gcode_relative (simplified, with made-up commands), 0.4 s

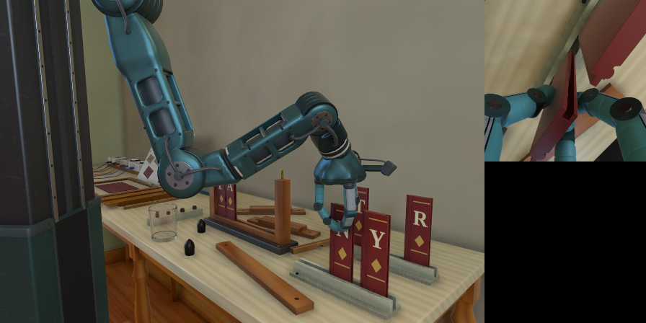R 477 58 144, 4 4 -100, -70 -71 -5, 4, tips 0 -18 153, 6 3 148, -5 3 150. Base. Camera 351 -615 364, -11 99 -13, 99 10 -2

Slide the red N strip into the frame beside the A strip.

G91 G1 X-1.9 Y3.1 Z32.5 A-0.6 B-0.8 C2.0 S27.0
M100 (thumb) 0.0 0.1 -1.1
M100 (index) 1.0 -1.0 0.6
M100 (middle) -1.0 -2.0 0.5
